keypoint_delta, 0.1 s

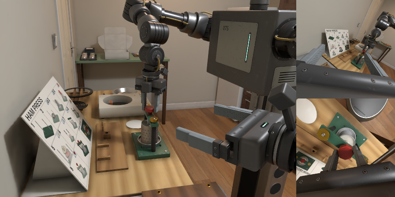R 14 352 863, 0 100 0, 89 0 -45, 41. L 104 186 394, -70 7 71, 71 -9 70, 110. Camera 1364, 1 34 94, 100 -2 0

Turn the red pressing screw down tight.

R500499500491500504509500494
